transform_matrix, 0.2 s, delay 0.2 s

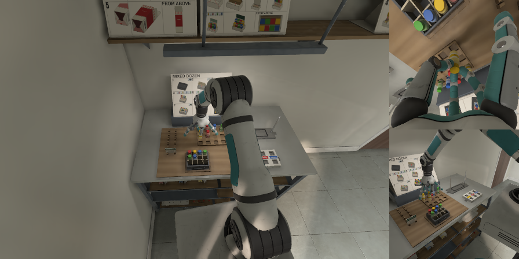R 669 21 157, 1 0 -100, 99 -12 1, 17, tips 0 -14 146, 100 -32 139, 10 14 147, -10 14 147, -101 -33 139. Base. Camera 20 174 961, 63 -11 -77, -17 -99 0
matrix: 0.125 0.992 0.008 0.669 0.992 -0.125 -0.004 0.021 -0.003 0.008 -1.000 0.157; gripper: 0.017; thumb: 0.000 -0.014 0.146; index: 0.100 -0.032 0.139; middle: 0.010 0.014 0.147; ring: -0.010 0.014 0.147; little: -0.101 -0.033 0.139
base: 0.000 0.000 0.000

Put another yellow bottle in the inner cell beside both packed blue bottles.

matrix: 0.124 0.992 0.000 0.578 0.992 -0.124 -0.003 0.039 -0.003 0.001 -1.000 0.176; gripper: 0.002; thumb: 0.000 -0.006 0.142; index: 0.090 -0.029 0.145; middle: 0.005 0.006 0.143; ring: -0.005 0.007 0.143; little: -0.096 -0.031 0.142
